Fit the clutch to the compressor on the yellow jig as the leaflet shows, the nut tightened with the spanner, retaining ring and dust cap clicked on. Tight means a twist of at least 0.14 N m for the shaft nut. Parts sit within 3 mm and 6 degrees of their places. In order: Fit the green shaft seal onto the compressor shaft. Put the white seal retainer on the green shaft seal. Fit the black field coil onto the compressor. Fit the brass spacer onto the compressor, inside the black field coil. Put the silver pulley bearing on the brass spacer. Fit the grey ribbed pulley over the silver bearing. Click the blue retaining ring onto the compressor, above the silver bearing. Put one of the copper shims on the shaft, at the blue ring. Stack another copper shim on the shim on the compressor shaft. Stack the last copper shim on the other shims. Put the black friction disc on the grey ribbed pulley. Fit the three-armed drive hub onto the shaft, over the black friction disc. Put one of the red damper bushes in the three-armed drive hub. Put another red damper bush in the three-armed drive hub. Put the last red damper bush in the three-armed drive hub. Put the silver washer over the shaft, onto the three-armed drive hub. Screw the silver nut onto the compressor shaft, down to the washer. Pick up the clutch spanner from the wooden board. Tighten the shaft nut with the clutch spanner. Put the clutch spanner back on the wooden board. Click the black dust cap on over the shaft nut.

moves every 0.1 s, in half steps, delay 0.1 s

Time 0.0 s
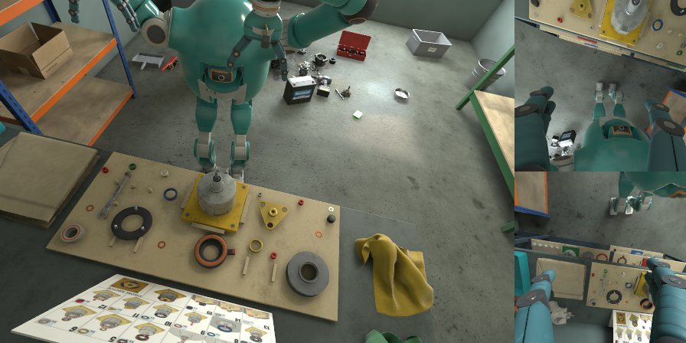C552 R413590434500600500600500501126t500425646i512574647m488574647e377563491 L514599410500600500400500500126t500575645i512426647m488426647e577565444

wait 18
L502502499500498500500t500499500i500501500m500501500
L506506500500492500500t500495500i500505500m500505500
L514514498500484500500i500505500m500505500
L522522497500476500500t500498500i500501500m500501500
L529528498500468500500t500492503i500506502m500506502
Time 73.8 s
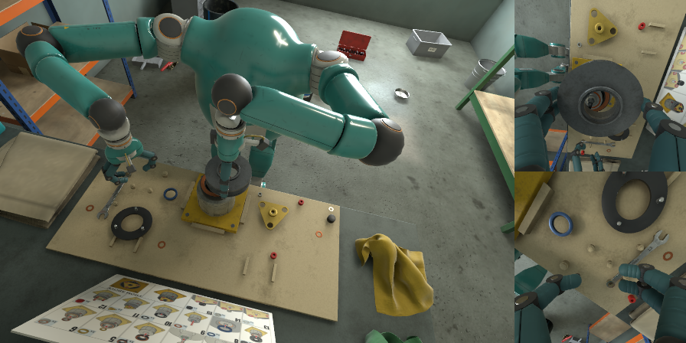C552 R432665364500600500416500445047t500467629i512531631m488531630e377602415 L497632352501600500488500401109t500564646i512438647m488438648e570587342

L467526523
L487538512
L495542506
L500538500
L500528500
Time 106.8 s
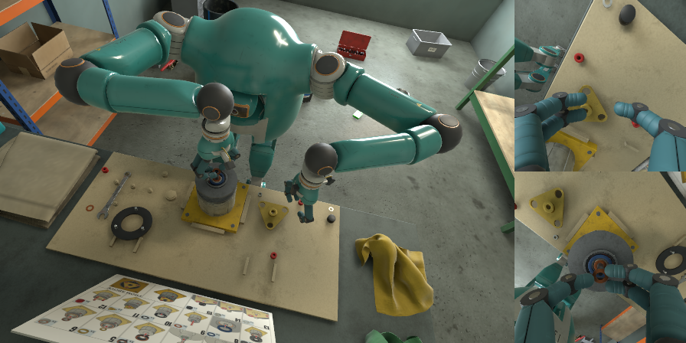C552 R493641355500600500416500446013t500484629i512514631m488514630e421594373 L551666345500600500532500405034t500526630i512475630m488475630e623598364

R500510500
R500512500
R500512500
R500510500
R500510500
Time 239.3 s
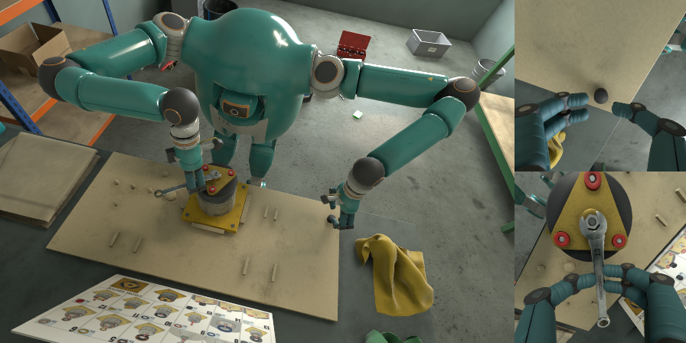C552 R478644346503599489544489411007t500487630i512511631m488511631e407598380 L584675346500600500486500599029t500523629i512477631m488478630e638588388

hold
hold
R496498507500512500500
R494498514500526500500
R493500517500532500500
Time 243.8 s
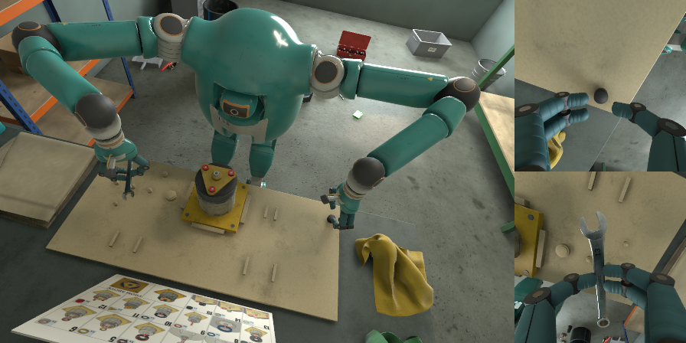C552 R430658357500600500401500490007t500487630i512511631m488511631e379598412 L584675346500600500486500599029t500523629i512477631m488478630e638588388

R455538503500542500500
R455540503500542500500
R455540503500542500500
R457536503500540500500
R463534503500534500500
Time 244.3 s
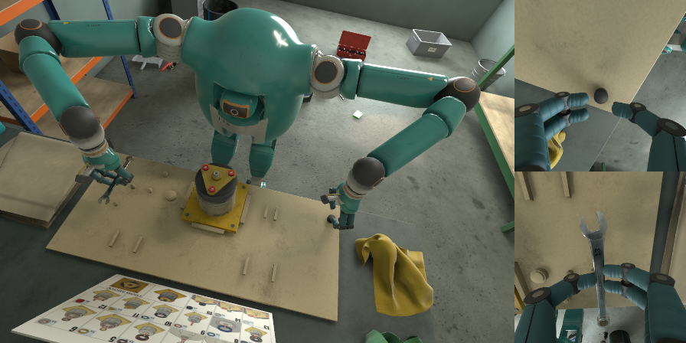C552 R418668358500600500404500528007t500487630i512511631m488511631e375601419 L584675346500600500486500599029t500523629i512477631m488478630e638588388

R474538504498524501500
R484544503498514501500i500489493
R494546500501506502500
R499546498
R500540500500500500500
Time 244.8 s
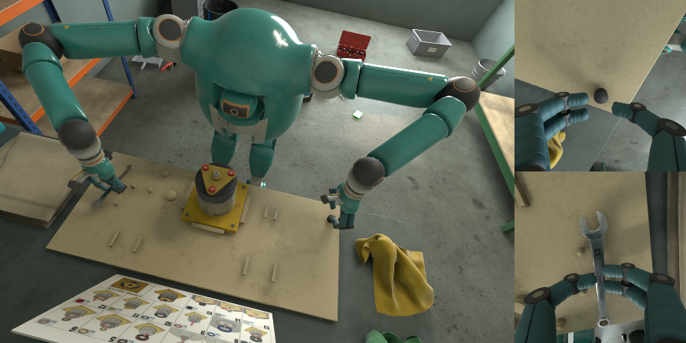C552 R414680358499600500408499540007t500487630i512511631m488511631e375605420 L584675346500600500486500599029t500523629i512477631m488478630e638588389

R500528500
R501516502
hold
hold
hold
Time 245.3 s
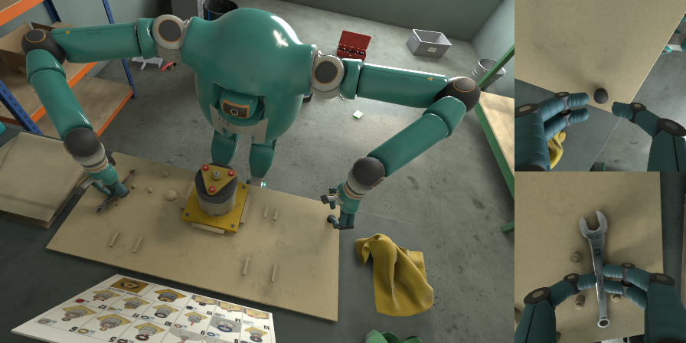C552 R414684358500600500408500540007t500487630i512511631m488511631e375607420 L584675346500600500486500599029t500523629i512477631m488478630e638588388

R500500500
R500502500
R500506500
R500506500
R500504500e501496498
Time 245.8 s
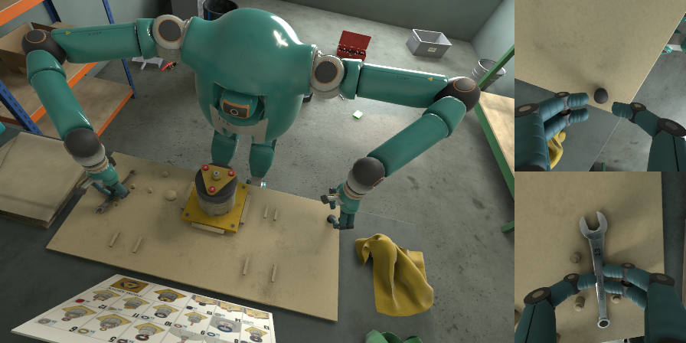C552 R414685358500600500408500540007t500487630i512511631m488511631e375607420 L584675346500600500486500599029t500523629i512477631m488478630e638588388

Re501494498
R500502500
hold
hold
Rt500505497i500495497m500496498 L502514501
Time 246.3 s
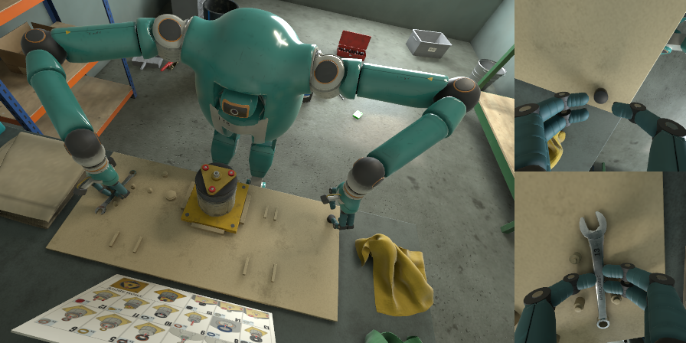C552 R414685358500600500408500540007t500486630i512511631m488511630e375607419 L584675346500600500486500599029t500523629i512477631m488478630e638588388

Rt500501500i500499500m500499500 L503528503
Rt500498500i500502500m500502500 L503534503
R500498500t500497500i500503500m500503500 L502532501
R501482502t500496500i500505500m500505500 L500528500
R503458503t500495500i500506500m500505500 L500522500t500495500i500504500m500504500
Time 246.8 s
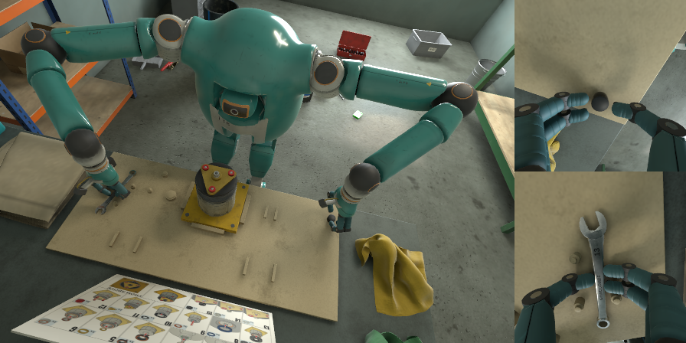C552 R414684358500600500408500540013t500484630i512513631m488514630e375606420 L584683346500600501486500599029t500523629i512477631m488478630e638592387

R511434509m500504500 L500512500i500505500
R520418517t500499499 L500504500i500505500m500504500
R527414525 Lt500497500i500505500m500505500
R529412527 Lt500503500i500505500m500500501
R532412528 Lt500503500i500505500m500499500
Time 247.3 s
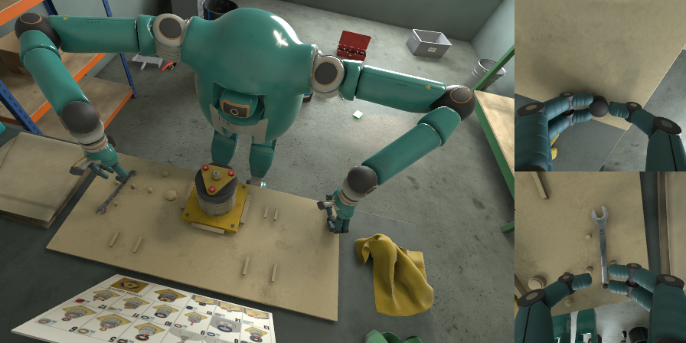C552 R419663363499600499408500540020t500481629i512518631m488518630e374597423 L584684346500600500486500599019t500519629i512484631m488482631e638593386

R530414529 Lt500499499i500501499m500502499
R527424527 Lt500492497i500503498m500506498
R523436522 Lt500491496m500506497
R517456516 Lt500495498m500504498
R511476509 Lt500495498i500504498m500505498
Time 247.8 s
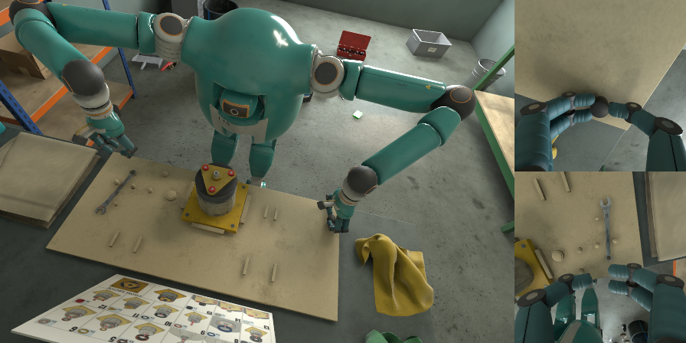C552 R426644370500600499408500540020t500481629i512518631m488518630e375590425 L584684346500600500486500599017t500518628i512485631m488483630e638593386

R506490505e503490497 Lt500494497i500505497m500507497
Lt500493497i500506497
Lt500491496i500507496m500509496
hold
Li500508496
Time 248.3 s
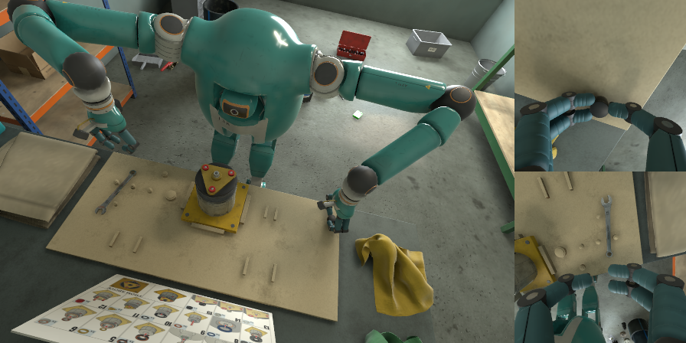C552 R427643370500600500408500540020t500481629i512518631m488518630e375589425 L584684346500600500486500599017t500518629i512485630m488483630e638593386

L500498500
L500488500
L498476501
L492466500
L478458503
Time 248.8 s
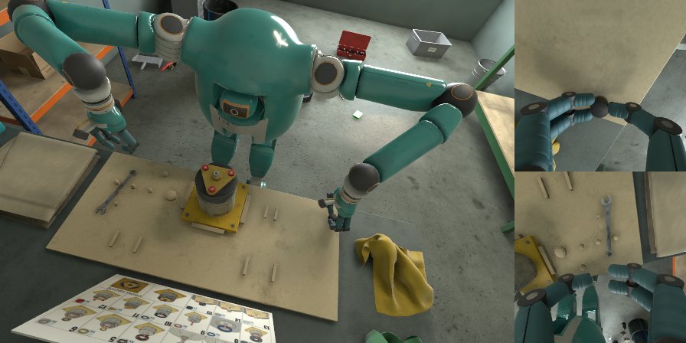C552 R426643370500600500408500540020t500481629i512518631m488518630e375589425 L583680346500600500486500599017t500518629i512485630m488483630e638591387

L453454504
L430452504
R500500500 L416448507
L412446508e469518438
L411448508
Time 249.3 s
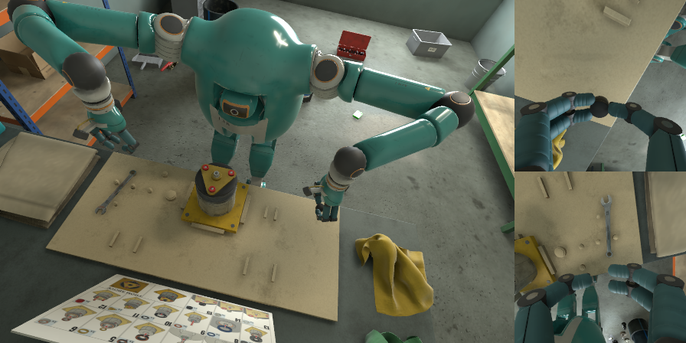C552 R427643370500600500408500540020t500481629i512518631m488518630e375589425 L565666348500600500486500599017t500518629i512485630m488483631e633594377

L408450507
L404452508
L404456508
L406458508
L404460508e411500433
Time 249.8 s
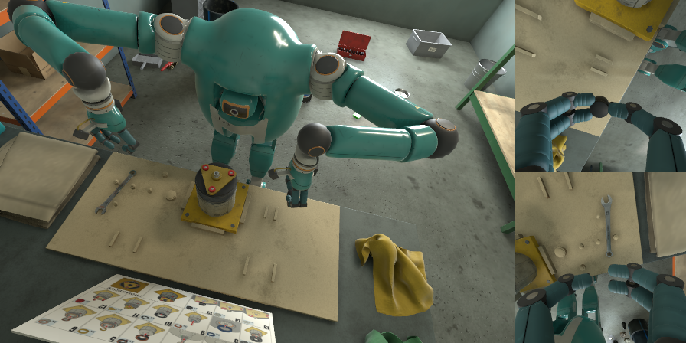C552 R427643370500600500408500540020t500481629i512518631m488518630e375589425 L540654351501600500486500599017t500518629i512485630m488483630e615600357

L400462509e404492439
L400466509499500502500
L400468509
L400472507
L398474508500500500500
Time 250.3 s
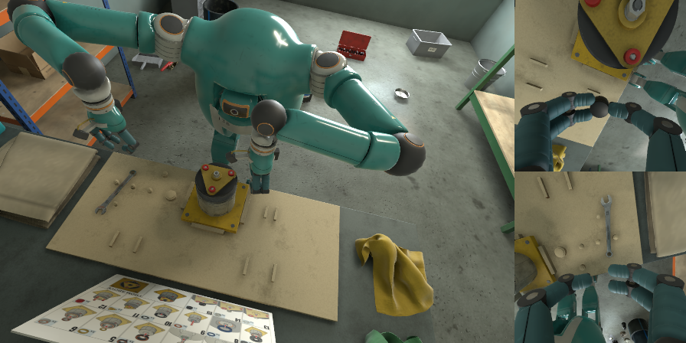C552 R427643370500600500408500540020t500481629i512518631m488518630e375589425 L514644353500600500486500599017t500518629i512485630m488483630e587598343

L400478509
L413484510t500491497m500510495
L431488506
L455494503
L473498502
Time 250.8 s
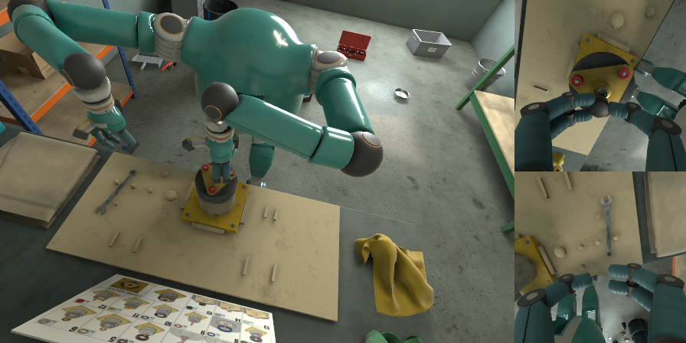C552 R426643370500600500408500540020t500481629i512518631m488518630e375589425 L493640356500600500486500599017t500518629i512485631m488483631e565595341

hold
hold
hold
hold
L502500499
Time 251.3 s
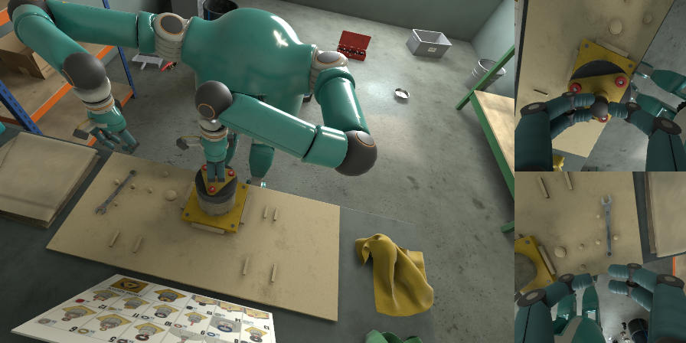C552 R427643370500600500408500540020t500481629i512518631m488518630e375589425 L491640356500600500486500599017t500518629i512485631m488483631e564595341

L504502499
L502506499
L500510500
L501510502
L500510500
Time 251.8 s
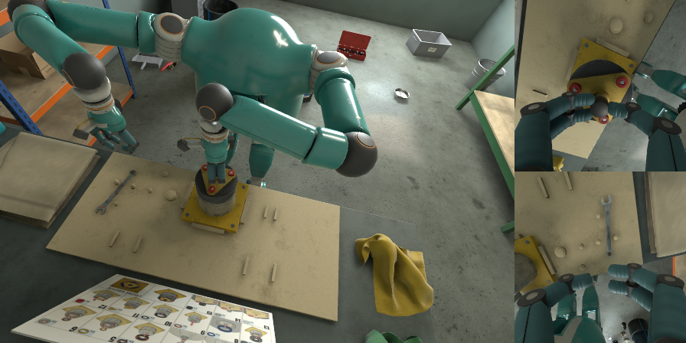C552 R426643370500600500408500540020t500481629i512518631m488518630e375589425 L492642356500600500486500599017t500518629i512485631m488483631e564596341

L500510500
L500510500
L500510500
L500508500
hold
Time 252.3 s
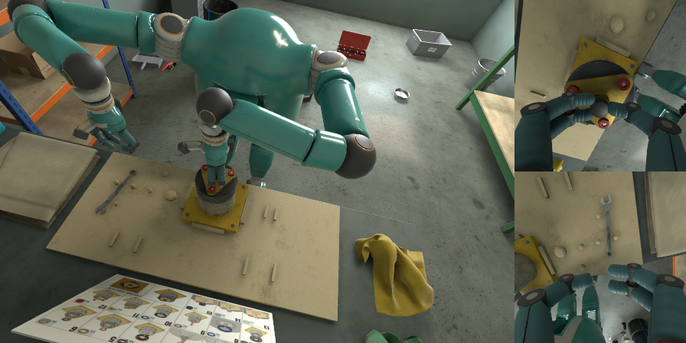C552 R426643370500600500408500540020t500481629i512518631m488518630e375589425 L492644356500600500486500599017t500518629i512485631m488483630e564598341

L500500500t500489494i500510495m500512493
hold
hold
hold
hold
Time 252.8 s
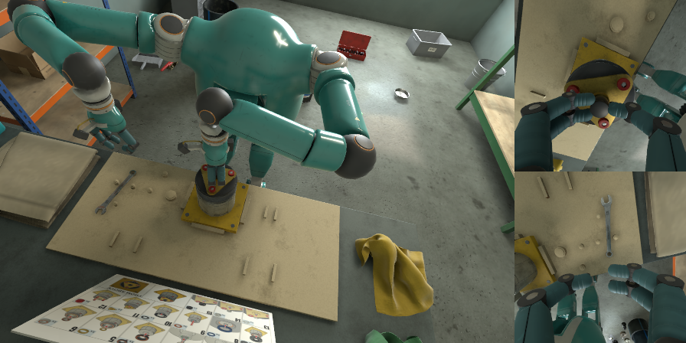C552 R427643370500600500408500540020t500481629i512518631m488518630e375589425 L492644356500600500486500599017t500518629i512485631m488483630e564598341

hold
L502502499
L502506499
L500510500
L500512500
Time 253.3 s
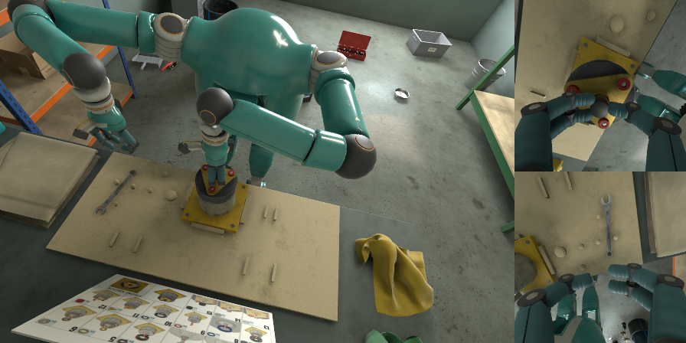C552 R427643370500600500408500540020t500481629i512518631m488518630e375589425 L492644356500600500486500599017t500518629i512485630m488483630e565598341

L500512500
L502512499
L502514499
hold
hold
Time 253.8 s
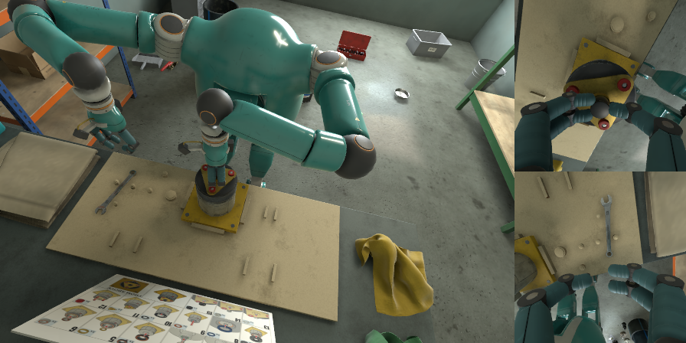C552 R427643370500600500408500540020t500481629i512518631m488518630e375589425 L492645356499600500486500599017t500518629i512486630m488483629e565598341

hold
hold
hold
L502510499t500492497i500506498m500508497
L502506499t500498499i500502499m500502499
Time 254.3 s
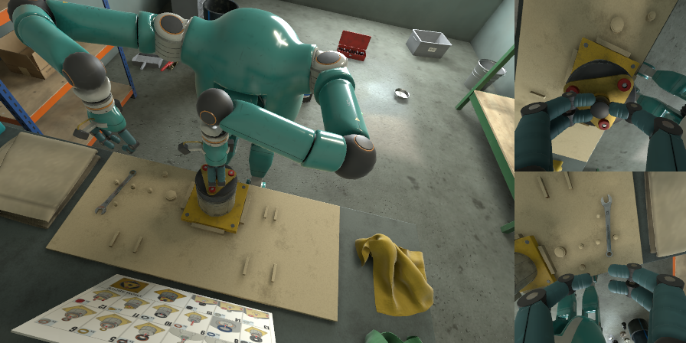C552 R427643370500600500408500540020t500481629i512518631m488518630e375589425 L492645356500600500486500599017t500519629i512486630m488483629e565598341

Lt500501500i500499500m500499500
L502502499t500503500i500497500m500497500
L504482501t500504500i500496500m500496500
L512458498t500499500i500499500m500499500
L534446496t500505500i500493500m500495500e536446508
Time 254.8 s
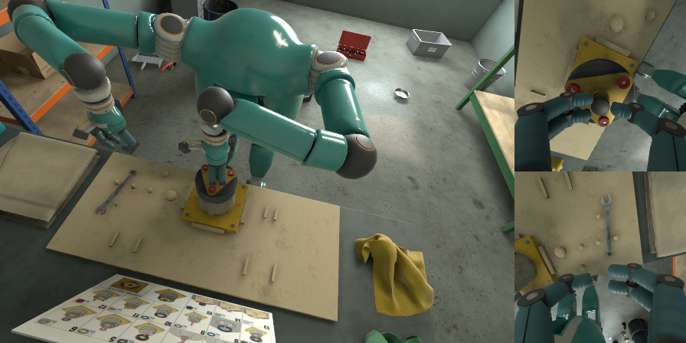C552 R427643370500600500408500540020t500481629i512518631m488518630e375589425 L493641356500600500486500599023t500522629i512483630m488481629e565596341

L559446495t500512503i500485502m500487503e560446511
L584450493t500512502e586460516
L598458491i500490502m500491502
L603464489
L604474491i500498500
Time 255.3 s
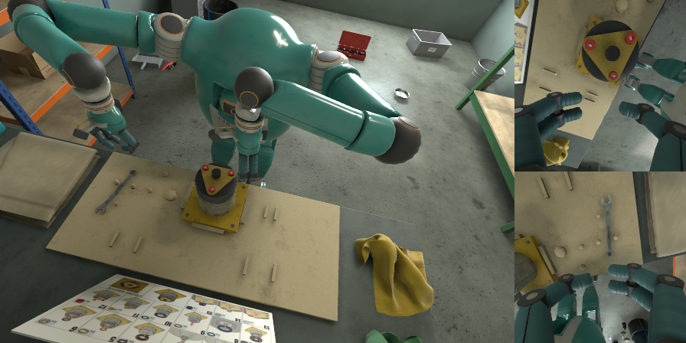C552 R427643370500600500408500540020t500481629i512518631m488518630e375589425 L515628353499600500486500599049t500534631i512468632m488468632e588586345

L598480491
L584486493
L559494495
L537500497
L516500497
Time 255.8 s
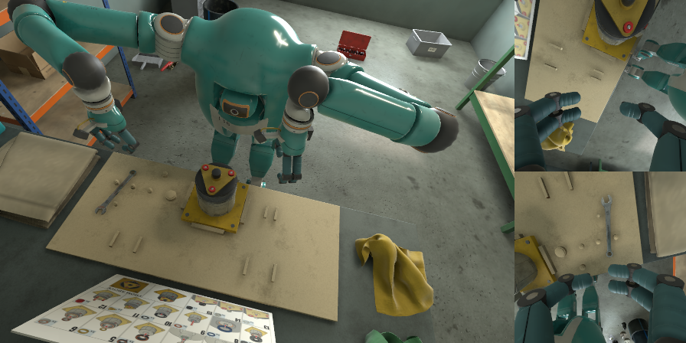C552 R427643370500600500408500540020t500481629i512518631m488518630e375589425 L534625352499600500486500599050t500534631i512467632m488467632e607586354

L504500499
hold
hold
hold
hold
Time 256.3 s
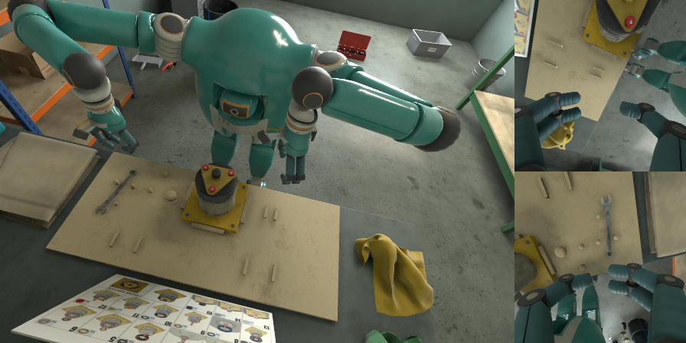C552 R427643370500600500408500540020t500481629i512518631m488518630e375589425 L535625352500600500486500599050t500534631i512467632m488467632e607586354

hold
hold
hold
hold
hold
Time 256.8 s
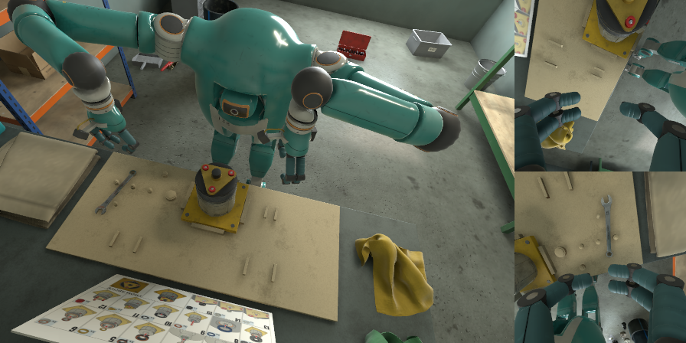C552 R427643370500600500408500540020t500481629i512518631m488518630e375589425 L535625352500600500486500599050t500534631i512467632m488467632e607586354

hold
hold
hold
hold
hold
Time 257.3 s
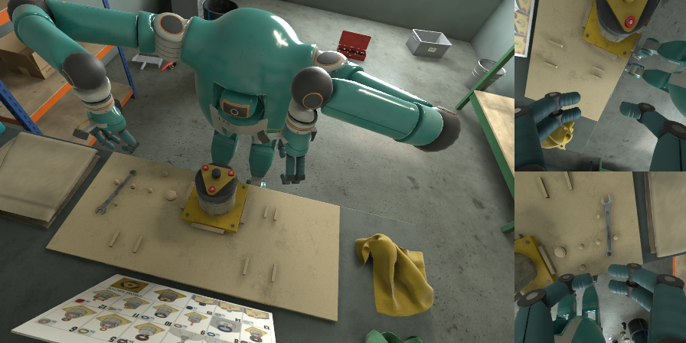C552 R427643370500600500408500540020t500481629i512518631m488518630e375589425 L535625352500600500486500599050t500534631i512467632m488467632e607586354

done
